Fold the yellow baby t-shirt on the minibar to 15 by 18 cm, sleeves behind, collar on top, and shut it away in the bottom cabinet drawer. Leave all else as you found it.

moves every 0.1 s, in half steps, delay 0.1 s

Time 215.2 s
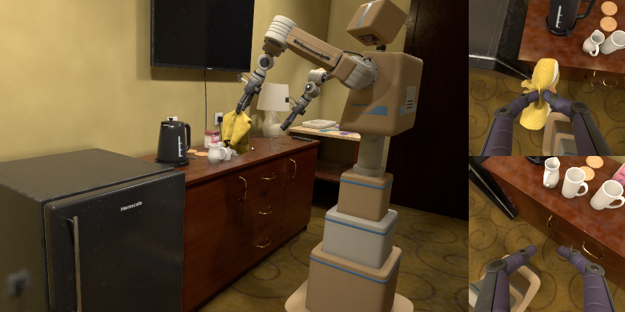C513 R563565720447585501502500600033t500475646i500524646e640483749 L502540645461590519542500591000t500500644i500483645e534464580

hold
hold
hold
hold
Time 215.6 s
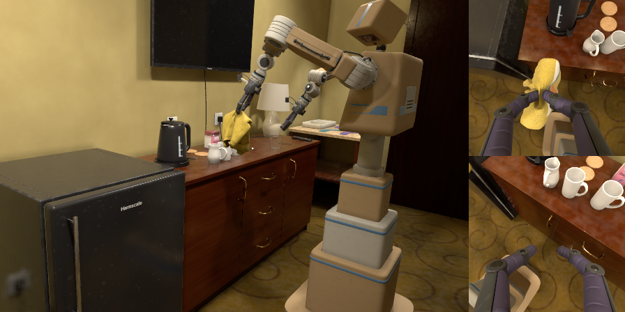C513 R563566720447585501502500600033t500475646i500524646e640483749 L502540645461590519542500591000t500500644i500483645e534464580

hold
hold
hold
hold
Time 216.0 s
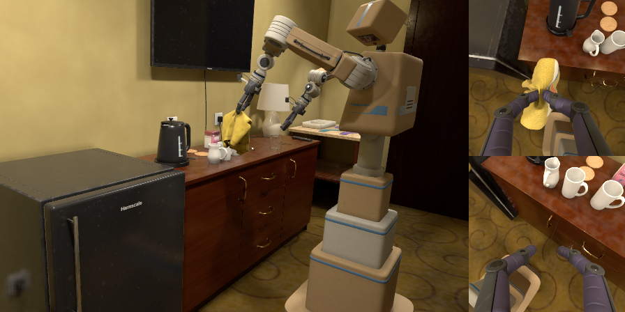C513 R563565720447585501502500600033t500475646i500524646e640483749 L502540645461590519542500591000t500500644i500483645e534464580

hold
hold
hold
hold
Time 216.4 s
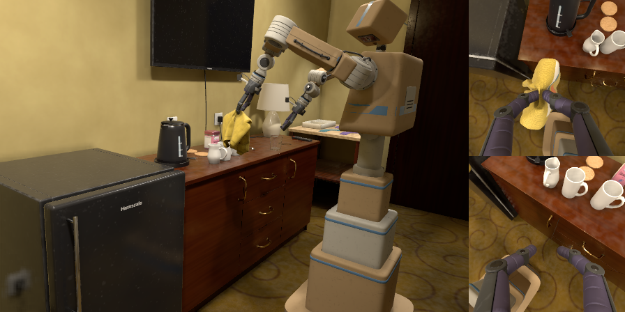C513 R563565720447585501502500600033t500475646i500524646e640483749 L502540645461590519542500591000t500500644i500483645e534464580

hold
hold
hold
hold
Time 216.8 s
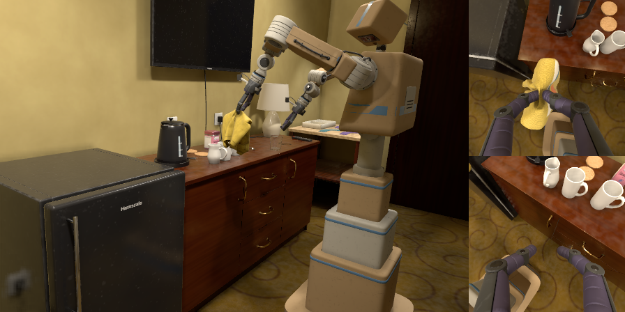C513 R563565720447585501502500600033t500475646i500524646e640483749 L502540645461590519542500591000t500500644i500483645e534464580

hold
hold
R503500500 L503500500
R503506500e499516502 L503506500e496516505
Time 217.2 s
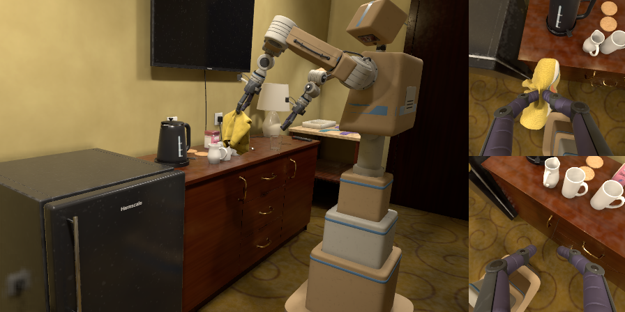C513 R563566720447585501502500600033t500475646i500524646e640483749 L502540645461590519542500591000t500500644i500483645e534464580

R503514500e499526502 L503512500e495528503
R503520500e499532502 L503520500e496534502
R503526500e499538502 L502526497e495538503
R501530498e499542502 L504530498e495544503
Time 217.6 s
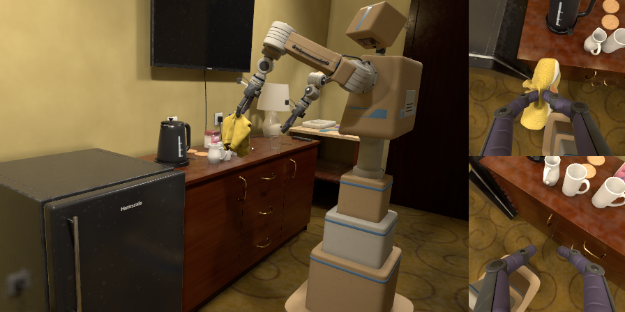C513 R563570720447585501502500600033t500475646i500524646e640487750 L502545645461590519542500591000t500500644i500483645e533468580

R501538498e499548502 L503536500e495550503
R504546498e498556503 L503544500e493556505
R503550500e498558503 L503550500e493556505
R503544500e498554503 L503546500e493554505
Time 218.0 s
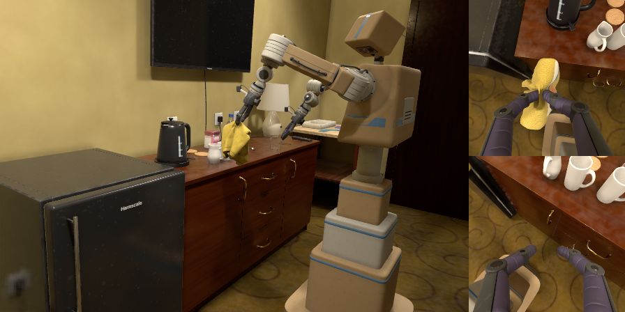C513 R563579720447585501502500600033t500475646i500524646e640497751 L502554645461590519542500591000t500500644i500483645e532478580

R503538500e499548502 L503540500e495548503
R503536500e499544502 L504536498e496546505
R503536500e499544502 L503534500e498546503
R503542500e498550503 L501540498e496550505
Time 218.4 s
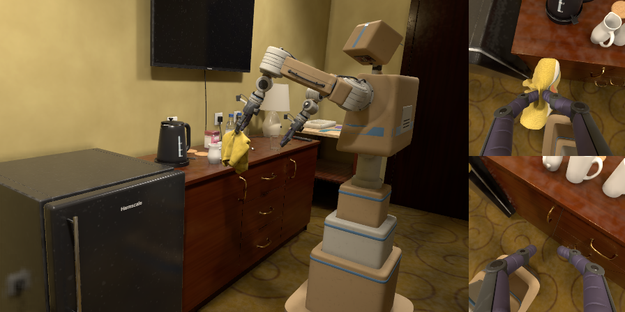C513 R563588720447585501502500600033t500475646i500524646e640507751 L503563645461590519542500591000t500500644i500483645e531489580

R501542498e496552502 L501542498e495550503
R501540498e496550502 L504540498e495550503
R503538500e498546503 L503538500e496548505
R503542500e498550503 L503540500e495550506
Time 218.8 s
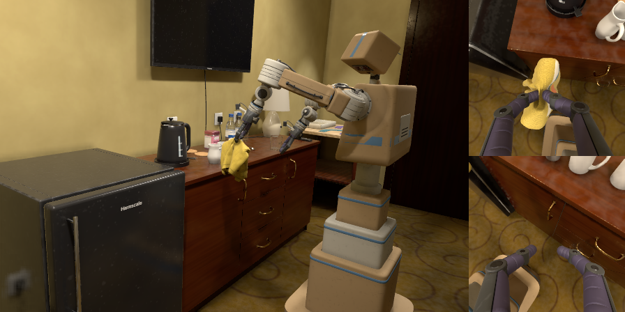C513 R563598720447585501502500600033t500475646i500524646e640518752 L503573645461590519542500591000t500500644i500483645e530499580

R503540500e498548503 L503538500e495548506
R501536498e496546502 L503538500e496546505
R501540498e496550502 L503540500e496550505
R503544500e496552502 L503544500e493554505
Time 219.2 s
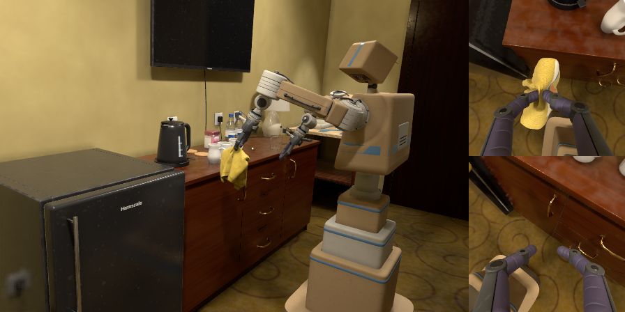C513 R563607720447585501502500600033t500475646i500524646e640527753 L502582645461590519542500591000t500500644i500483645e529509580

R503542500e498550503 L503542500e493550505
R503536500e498544503 L501534498e496544505
R501536498e496546502 L501536498e495546503
R502536497e496546502 L504536498e495546506
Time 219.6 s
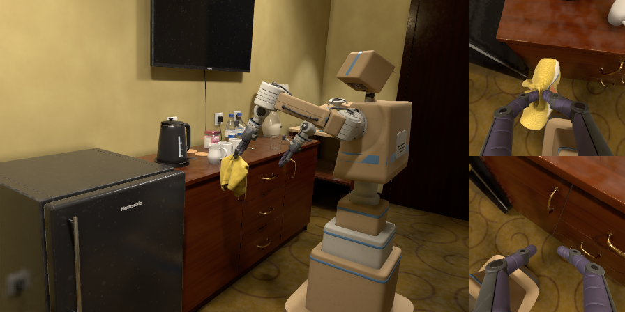C513 R563616720447585501502500600033t500475646i500524646e639538753 L502591645461590519542500591000t500500644i500483645e528519581

R503536500e496544502 L503534500e495542506
R503536500e498544503 L503536500e496542505
R503538500498500499500e496548505 L503538500e496544505
R503540500e496550505 L501540498e496546505
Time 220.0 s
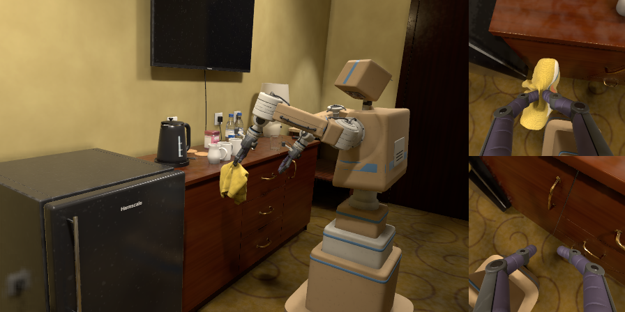C513 R563624720447585501502500600033t500475646i500524646e639547754 L503599645461590519542500591000t500500644i500483645e527528581

R503544500e495554503 L501544498498500499500e493548505
R500540500e495550503 L503540500e495544506
R501540498e495550503 L503538500e496542505
R503544500e495554503 L503544500e495546503
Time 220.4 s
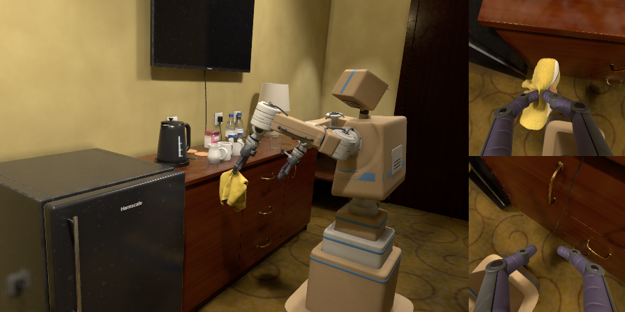C513 R563634720448585500502501600033t500475646i500524646e638557755 L502609645461590518542500591000t500500644i500483645e526537581

R503544500e493554505 L503544500e495546503
R500542500e493554505 L503542500e495546503
R501544498e493554505 L501544498e493546502
R503542500e493554505 L501542498e495544503
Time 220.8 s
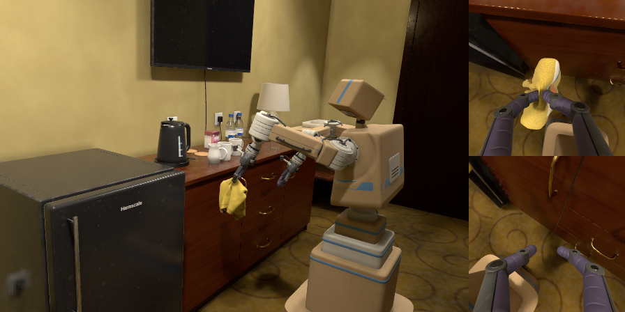C513 R563644720448585500502501600033t500475646i500524646e637569756 L503619645461590518542500591000t500500644i500483645e525547581

R503544500e493556505 L503542500e493546505
R503544500e493556505 L503542500e493546505
R501542498e493554505 L503542500e493544502
R501540498e493554505 L503540500e493544502
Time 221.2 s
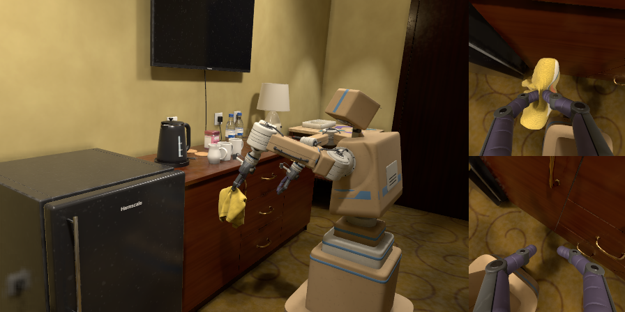C513 R563654720448585500502501600033t500475646i500524646e636580758 L503629645461590518542500591000t500500644i500483645e523556582

R501538498e493554505 L501538498e493542502
R503536500502500501500e493552505 L501536498e495540503
R500528500e492544504 L503528500e495536503
R501524498e492538504 L503522500e496532502
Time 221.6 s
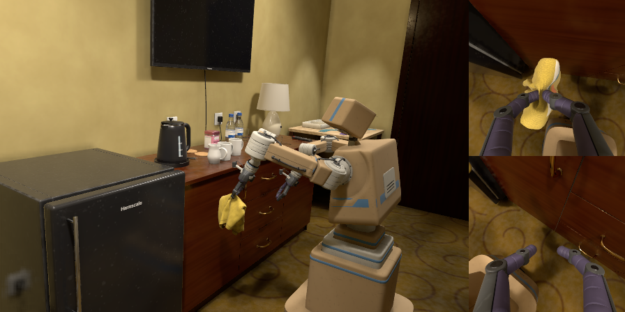C513 R563662720447585500502501600033t500475646i500524646e635591759 L502637645461590518542500591000t500500644i500483645e522565582

R501514498e495530503 L503514500502500501500e498520503
R503508500e497524500 L503508500e498514503
hold
hold
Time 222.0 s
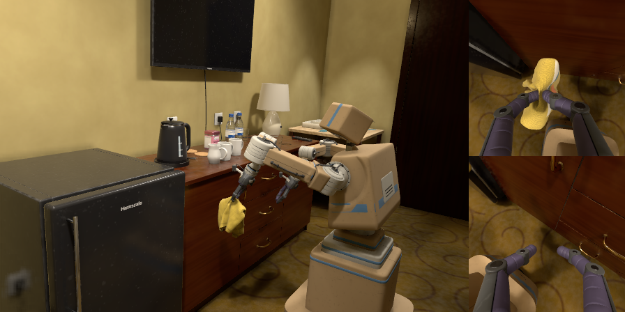C513 R563665720447585501502500600033t500475646i500524646e634597760 L503640645461590519542500591000t500500644i500483645e522569581

hold
R501500498
hold
hold
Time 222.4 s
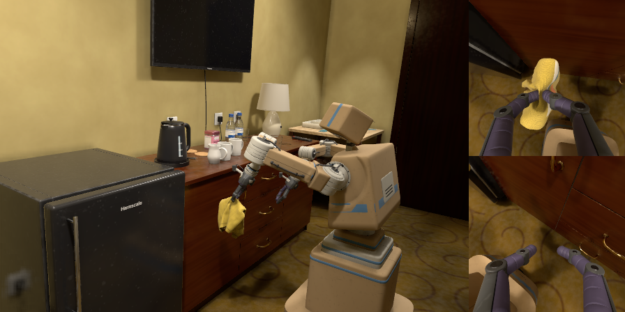C513 R563665720447585501502500600033t500475646i500524646e634597760 L503640645461590519542500591000t500500644i500483645e522569581

hold
hold
hold
hold
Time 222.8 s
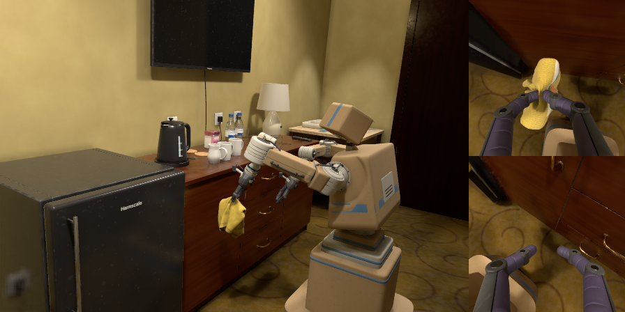C513 R563665720447585501502500600033t500475646i500524646e634597760 L503640645461590519542500591000t500500644i500483645e522569581

hold
hold
hold
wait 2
R501502498 L501502498
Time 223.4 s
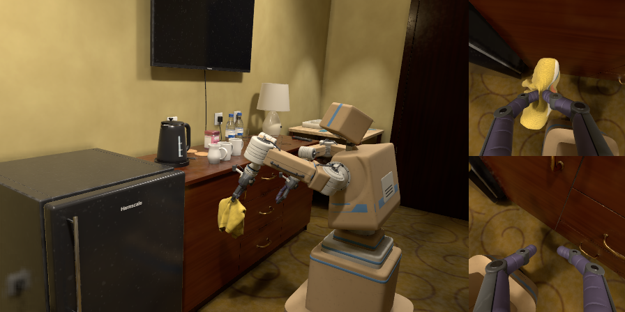C513 R563665720447585501502500600033t500475646i500524646e634597760 L503640645461590519542500591000t500500644i500483645e522569581

R501512498e499528502 L501512498e496516505
R503528500e495550503 L503528500e495528506
R503542500e493562505 L502540501e492542507
R503548500500500500500e493566505 L502548501498500499500e491546508
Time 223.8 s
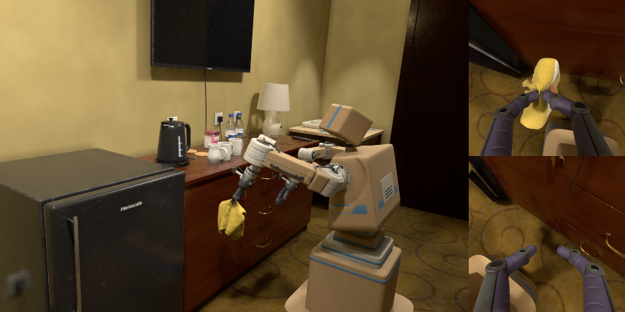C513 R563669720447585500502501600033t500475646i500524646e633603760 L503644644461590519542500591000t500500644i500483645e521572582

R503554500e493572505 L501554498e489550507
R500548500e492566504 L501548498e491548505
R500538500500500500500e490556503 L501538498e492542504
R501540498e492554504 L503538500e491540505
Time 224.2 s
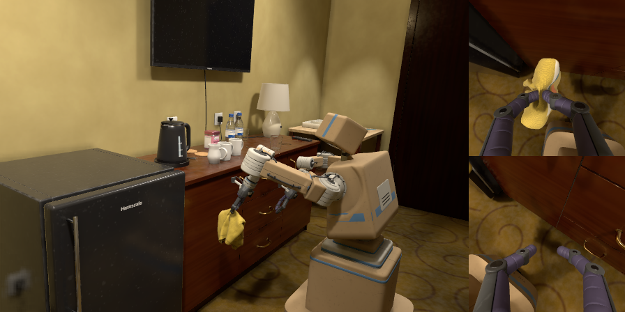C513 R563681720448585500502501600033t500475646i500524646e632617761 L502656645462591518542500591000t500500644i500483645e519582583

R503538500e492552504 L503538500e492540507
R501536498e489550504 L503536500e493538505
R501540498e489556504 L501540498e492542504
R501540498e488558503 L501540498e491544505
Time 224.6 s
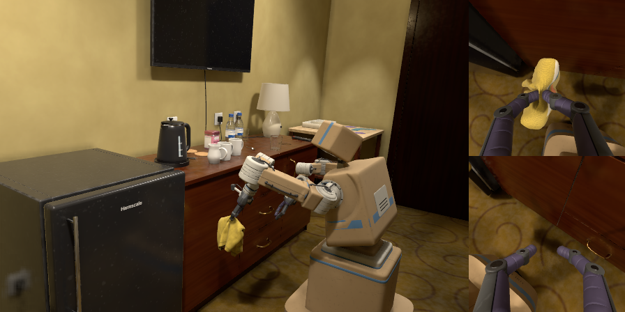C513 R563689720448585500502501600033t500475646i500524646e630627762 L503664645461591518542500591000t500500644i500483645e518590583

R503538500e488556503 L503538500e491542505
R500534500e488552503 L503532500e493538505
R500526500e486540504 L501524498502500501500e495534503
R500512500502500501500e488522503 L501512498e497524500
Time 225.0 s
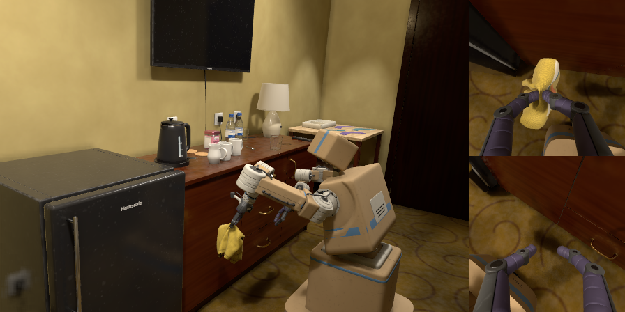C513 R563698720448585500502501600033t500475646i500524646e627639763 L503673645461590518542500591000t500500644i500483645e516599584

Re493506502
L502494501
hold
hold
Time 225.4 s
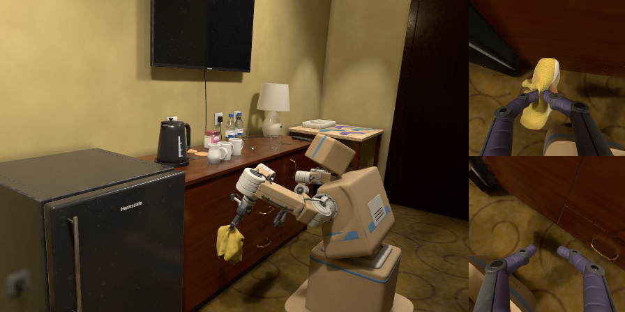C513 R563700720447585501502500600033t500475646i500524646e626641764 L503674644461590519542499591000t500500644i500483645e516601583

R503498500
hold
R503498502499504502500
R508504509496508505500
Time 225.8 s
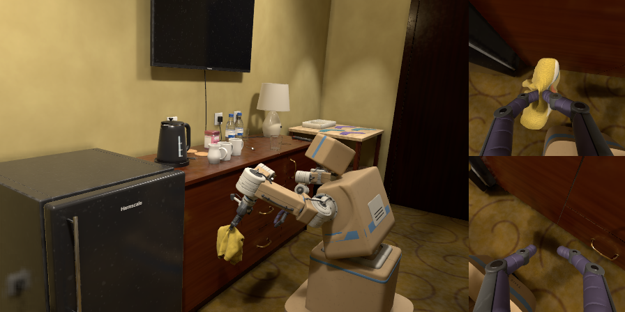C513 R563700720447585501502500600033t500475646i500524646e626641764 L503675645461590519542500591000t500500644i500483645e516601583

R516508515492514507500e533508519
R521514522485522509500e550514524
R523518529483528512500e564532525
R524520531482530513500e572544522
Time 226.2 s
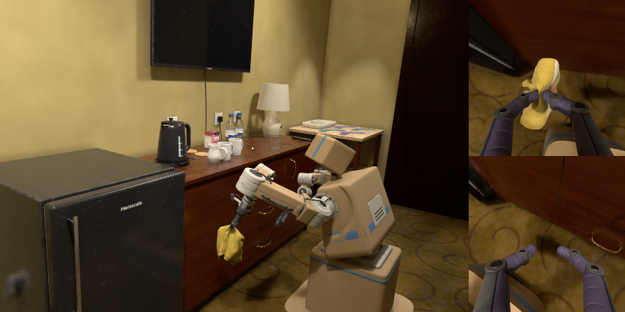C513 R566703724443582501515509599033t500475646i500524646e632642767 L503675645461590519542499591000t500500644i500483645e516601583

R522520533482530513500
R522522533482528513500
R521522532482528513500
R521522532482530513500
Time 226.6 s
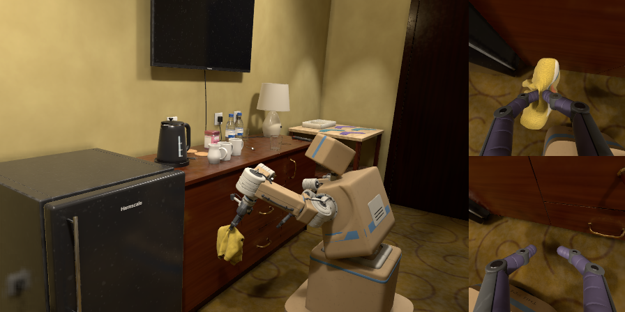C513 R570708732436577504534524591033t500475646i500524646e648651771 L503675645461590519542499591000t500500644i500483645e516601583

R519524531482530513500
R518524532483530515500
R515524532483530515500
R515524532483528515500
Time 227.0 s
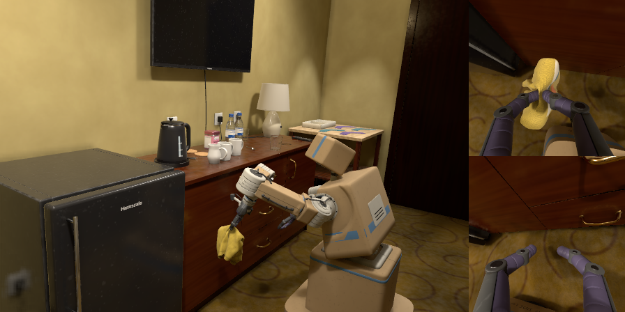C513 R574713739431571509550539577033t500475646i500524646e665657770 L503675645461590519542500591000t500500644i500483645e516601583

R514526531483528515500
R514526531483530515500
R512526530483530515500
R511528532483530515500
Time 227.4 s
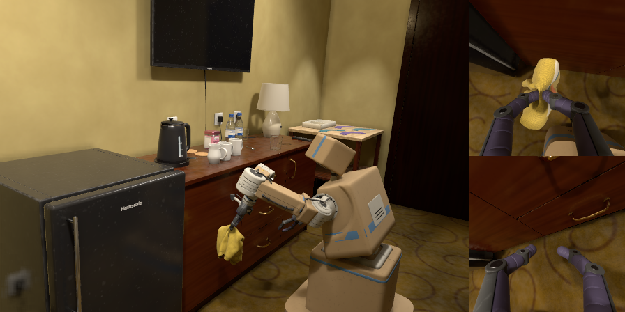C513 R577719746427567516561553559033t500475646i500524646e677662767 L503675645461590519542500591000t500500644i500483645e516601583

R509530530482530513500
R510530529482530513500
R509530527483530515500
R509532530483530515500
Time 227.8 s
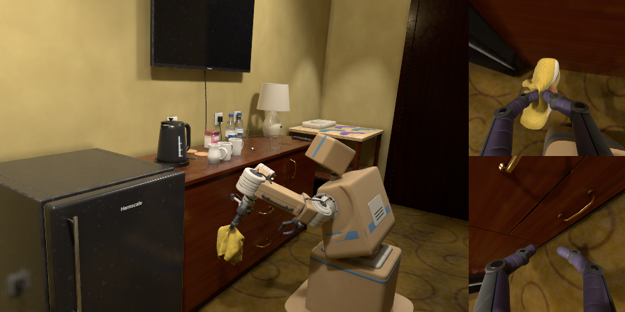C513 R579726753425562524566565536033t500475646i500524646e682666764 L503675645461590519542500591000t500500644i500483645e516601583

R509532533484530513500
R509534533483530515500
R508534532484530513500
R505536532483530512500
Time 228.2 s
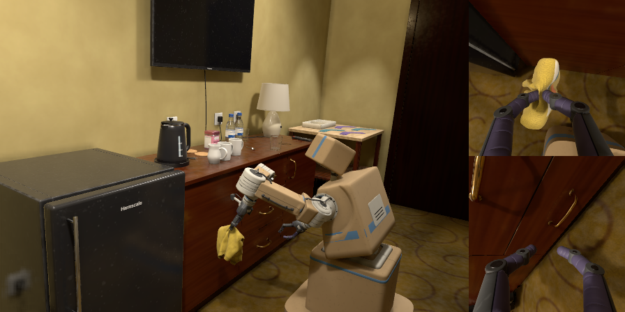C513 R581734760425558532565575513033t500475646i500524646e683671760 L503675645461590519542500591000t500500644i500483645e516601583

R502538530483530512500
R499538530483530512500
R494538531484530513500
R489540530484530513500e471532479
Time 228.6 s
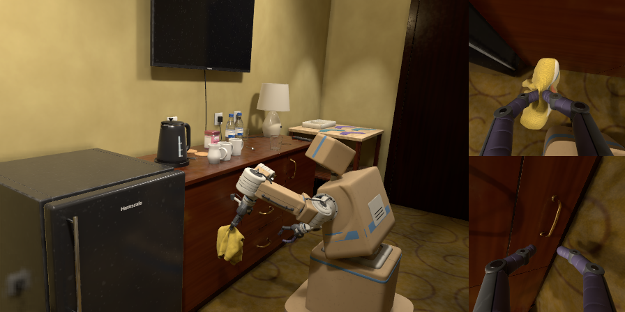C513 R581742768428557541558581489033t500475646i500524646e681677756 L503675645461590519542500591000t500500644i500483645e516601583

R484542530484526510500
R475542534488520508500
R470538535492516507500
R472530529493512505500
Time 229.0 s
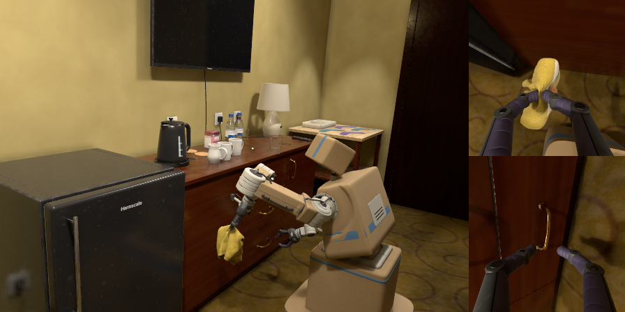C513 R576752775431555547548583472033t500475646i500524646e675684751 L503675645461590519542500591000t500500644i500483645e516601583

R481520518496506502500
R491508508
hold
hold
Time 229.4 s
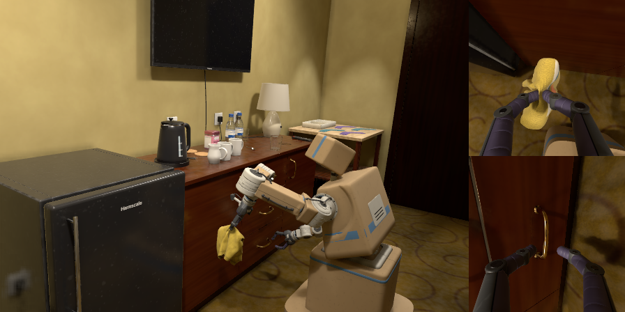C513 R573756778433556548545583468033t500475646i500524646e669687749 L503675645461590519542500591000t500500644i500483645e516601583

hold
hold
R502496501
R500496503
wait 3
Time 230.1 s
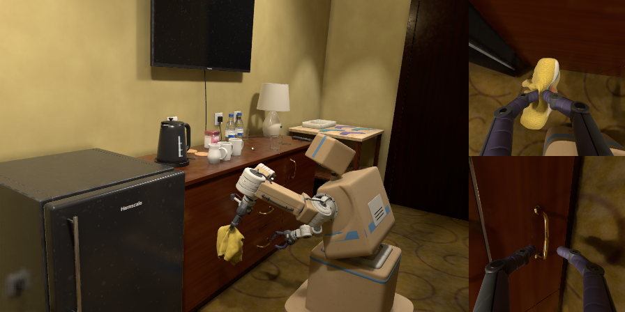C513 R573756779433556549545583468033t500475646i500524646e669687749 L503675645461590519542500591000t500500644i500483645e516601583

R495502503
R489506507
R483510512
R478514515
R475518516
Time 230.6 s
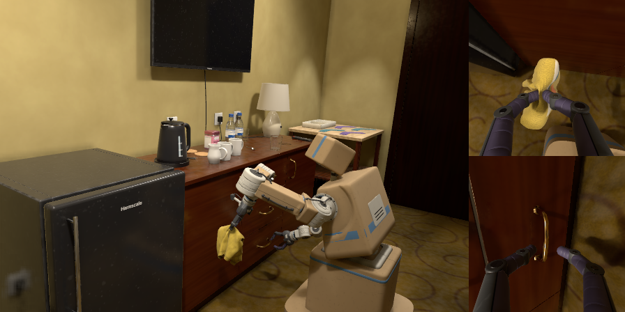C513 R571758780433556549545583468033t500475646i500524646e666688748 L503675645461590519542500591000t500500644i500483645e516601583

R475518516498502499500
R475516519
R476516517
R480512512
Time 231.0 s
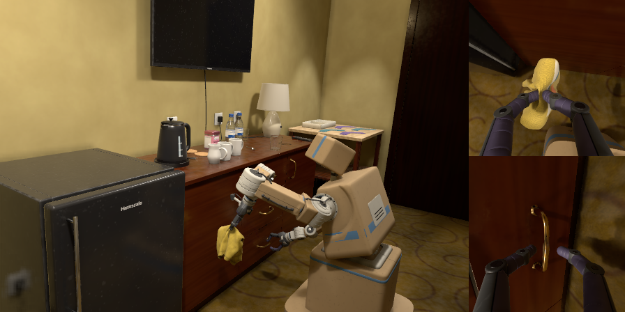C513 R565763784433556549545583467033t500475646i500524646e658689746 L503675645461590519542500591000t500500644i500483645e516601583

R487508507
R493502505
hold
hold
